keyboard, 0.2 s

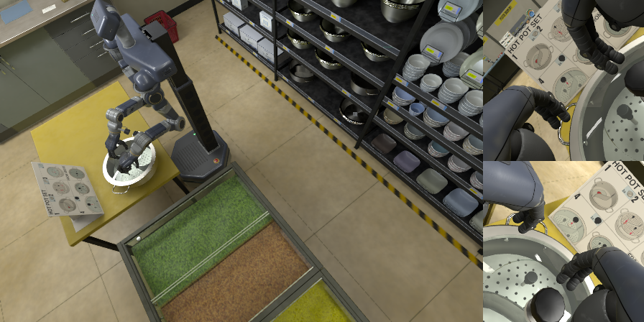R -869 1208 752, -1 100 -1, -58 -2 -82, 54, tips 15 12 124, 24 81 125, 6 81 126, -10 40 65, -21 39 59. L -799 1219 649, -19 96 -18, 89 25 39, 56, tips 14 -12 124, 24 -82 125, 6 -82 125, -10 -40 66, -21 -39 59. Base. Camera 2163, -12 88 47, 99 13 0

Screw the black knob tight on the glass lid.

R> d4 r4 w26 k4 q5 j2 x1 L> a15 r5 w21 i3 q7 l2
